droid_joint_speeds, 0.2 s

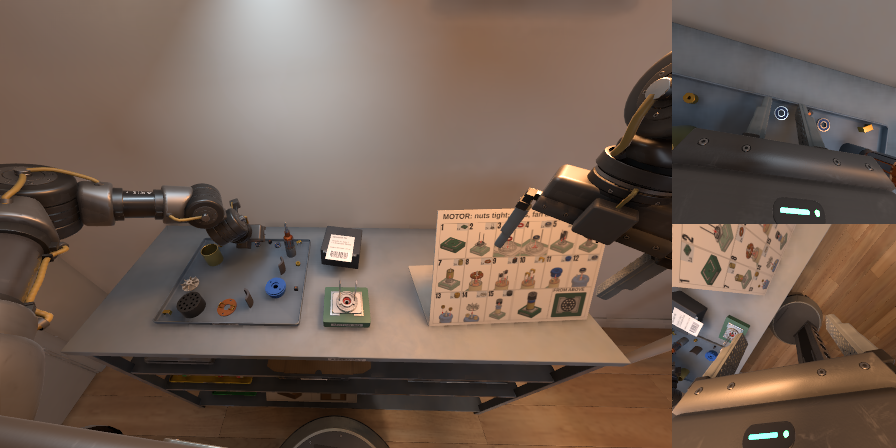R joints 150 41 -113 133 -74 45 -142, 359 -267 340, 0 0 -100, -63 -77 0, 110. L joints 94 45 -117 103 -47 -35 -32, 631 337 40, 59 7 -80, 12 -99 0, 34. Torso joints 686. Base. Camera 133 9 588, 73 8 -67, 11 -99 0

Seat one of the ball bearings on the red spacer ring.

[0.00, 0.00, 0.00, 0.01, 0.00, 0.00, 0.00, 0.00, -0.11, -0.01, -0.02, -0.05, 0.12, -0.06, -0.07, 0.69, 0.000, 0.000, 0.000, 0.00]
